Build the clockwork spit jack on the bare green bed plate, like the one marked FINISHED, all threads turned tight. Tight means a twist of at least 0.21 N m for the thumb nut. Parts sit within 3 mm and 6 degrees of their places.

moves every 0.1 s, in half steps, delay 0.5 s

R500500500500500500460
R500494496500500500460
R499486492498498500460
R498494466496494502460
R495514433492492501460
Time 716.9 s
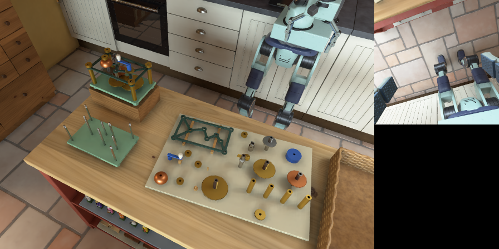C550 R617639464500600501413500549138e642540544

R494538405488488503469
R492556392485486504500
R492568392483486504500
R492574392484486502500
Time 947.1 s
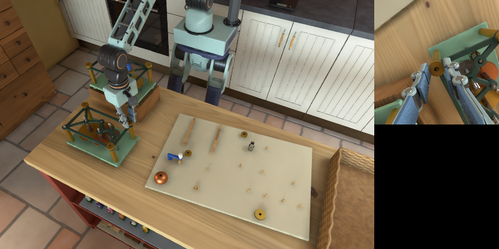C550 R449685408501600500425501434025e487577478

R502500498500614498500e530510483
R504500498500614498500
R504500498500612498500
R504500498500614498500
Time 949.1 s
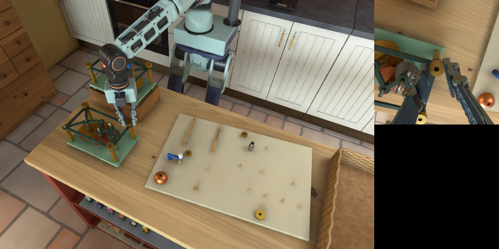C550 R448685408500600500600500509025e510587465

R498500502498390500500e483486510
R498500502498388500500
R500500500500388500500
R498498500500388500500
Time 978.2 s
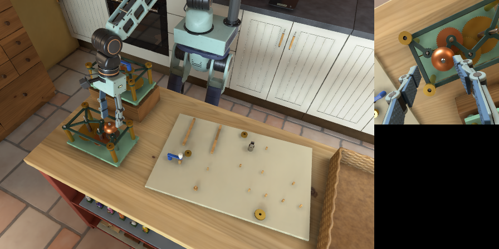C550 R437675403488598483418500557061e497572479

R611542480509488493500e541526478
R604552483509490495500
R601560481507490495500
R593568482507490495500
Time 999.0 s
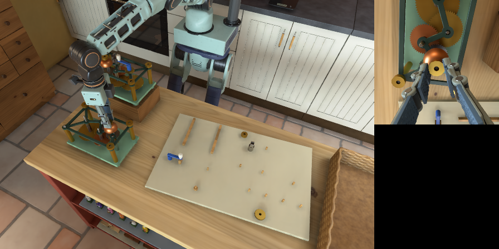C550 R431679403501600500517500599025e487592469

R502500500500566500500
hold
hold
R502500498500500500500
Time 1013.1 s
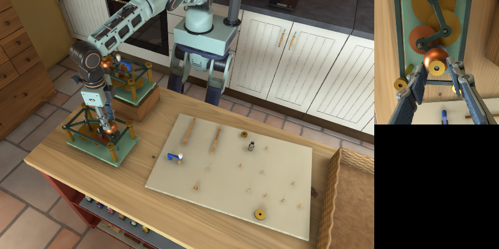C550 R432680403501600500502500600038e487592469

R502500498500562500500
R502500498500560500500
R500500498500540500500
hold
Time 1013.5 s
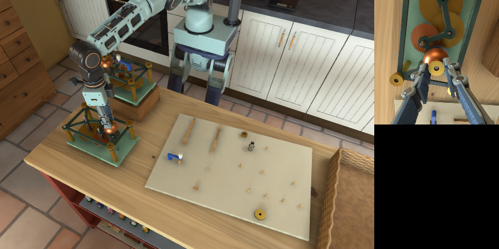C550 R431680403501600500503500600026e487592469

hold
hold
R500500500498542500500
R500500500498576500500
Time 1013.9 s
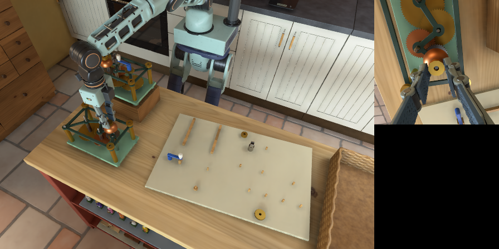C550 R432680403501600501543499590027e488593468

R500500500500554500500
hold
R500500500
hold
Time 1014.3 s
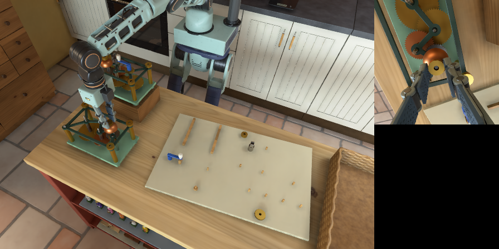C550 R431680403501600501549499587027e489593468

R500500500500502500513
R500500500500494500500
R500500500500480500500
R500500500500450500500
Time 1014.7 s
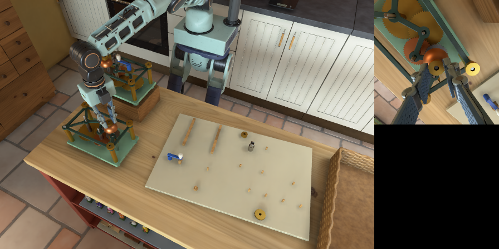C550 R431680403501600500574499567025e489593467

R500500500500418500500
R500500500500406500500
R500500500500404502500e496494504
R500500500500402502500
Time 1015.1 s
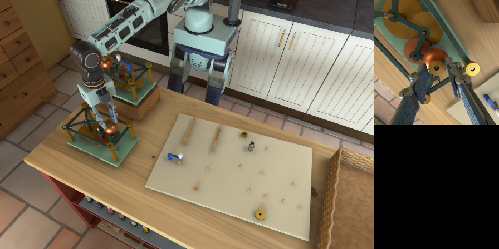C550 R431680403501600500573499569038e489593467

R500500500500400500500
R498500502500402500500
R498500502500410500500
R500500500500444500500
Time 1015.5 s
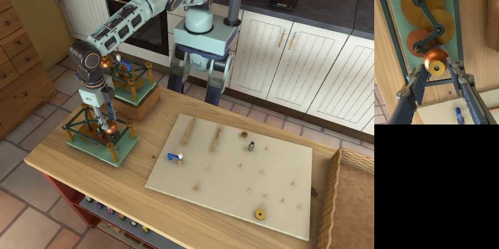C550 R431680403501600500518500598038e487592469

R500500500500482500477
R500500500500498500500
R500500500500510500500
R500500500500546500500
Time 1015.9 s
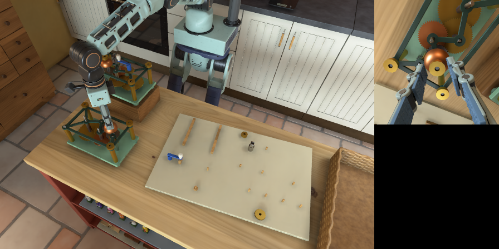C550 R431680403501600500446500584038e485590471

R502500498500582500500
R502500498500598500500
R502500498500594500500
R502500498500560500500
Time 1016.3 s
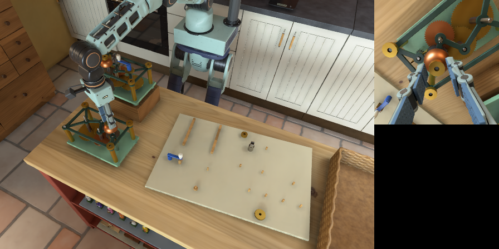C550 R431680403501600500433501575032e484590471

hold
hold
hold
R500500498500502498511
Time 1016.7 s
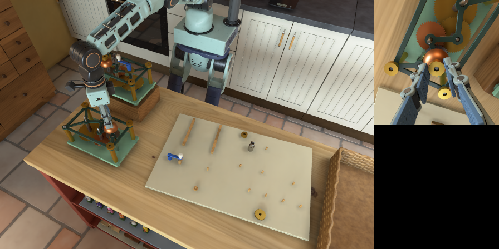C550 R431680403500600500479500598028e486591470

hold
hold
hold
hold
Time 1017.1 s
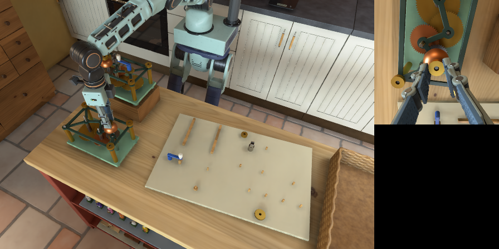C550 R431680403500600500505500600025e487591469

hold
R500488502
R500468502
R516458500498494500500
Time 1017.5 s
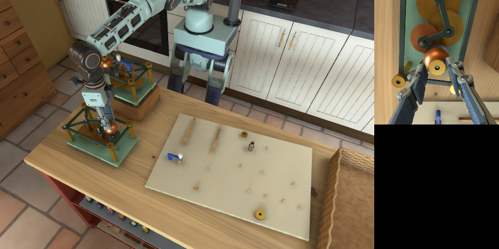C550 R432680403501600500506500600036e487592469

R542464499498484500500
R575474498496472502500e559444511
R603486497494462501500
R619494497494458501500
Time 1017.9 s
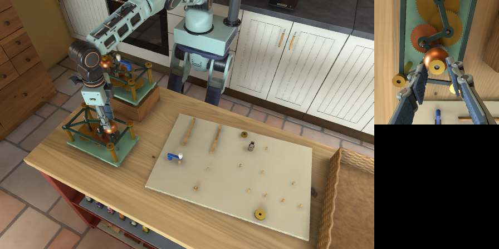C550 R431676403501600500506500600036e487591470

R621502497496456500500
R619508497496456502500
R619512497494456501500
R623512497494454501500
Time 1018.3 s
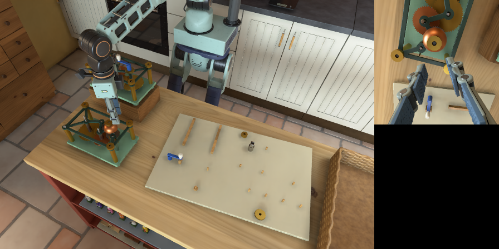C550 R447671402501600497486503599036e498579473

R621514495494454501500
R619518495494456503500
R617518497494458503500
R621520497496456504500
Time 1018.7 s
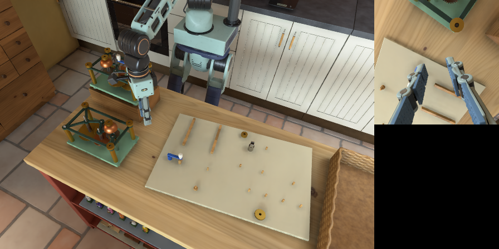C550 R473672401501600492454507588036e511568479

R617522497493456505500
R617526497493456505500e546500507
R617526497493458505500
R617528495493458505500
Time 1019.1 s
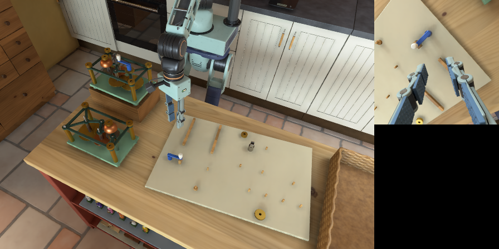C550 R500676400502599488426510567036e521563484

R619530497493456505500
R615532497493458507500
R613536496493460507500
R609542496493462507500
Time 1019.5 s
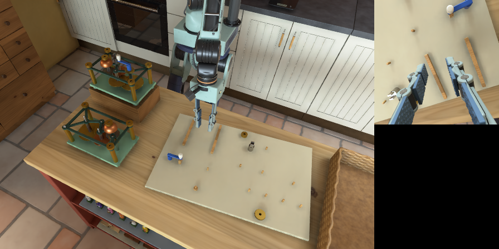C550 R526681399502599483408508538036e530563485

R597548497493464507500
R575546498494472503500
R538532498496486502500
R510516499
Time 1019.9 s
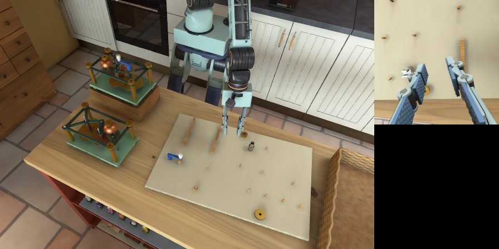C550 R549687398503598480401505510036e538566484

hold
hold
R500500500
hold
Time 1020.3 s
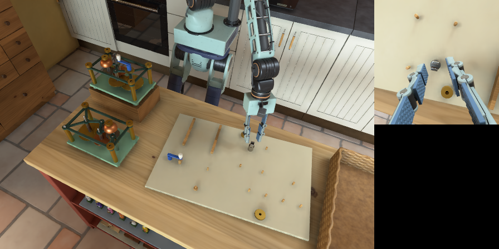C550 R568697398503597477401500486036e547573481

R500506500500498500500
R500514500500496500500
R498530500500496498500
R498548500
R498552500500498500500
